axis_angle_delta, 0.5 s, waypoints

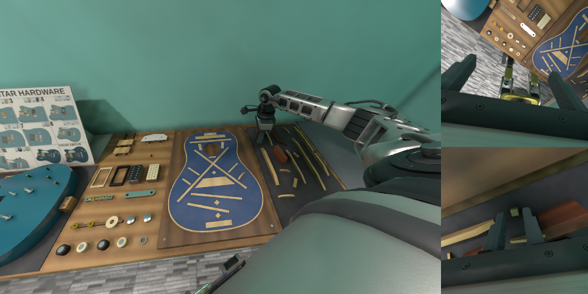R 445 -449 30, 0 0 -100, 84 -54 -1, 26. L 458 159 497, 0 0 -100, 0 -100 0, 110. Base. Head -31 46. Camera 109 -41 492, 59 -35 -72, -51 -86 0

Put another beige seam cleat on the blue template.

right position: 0.0 -0.1 -1.0; rotation: -0.45 -0.59 -0.67 0.8; gripper: 2.3
left position: 0.0 0.0 0.0
head: 0.1 -0.1
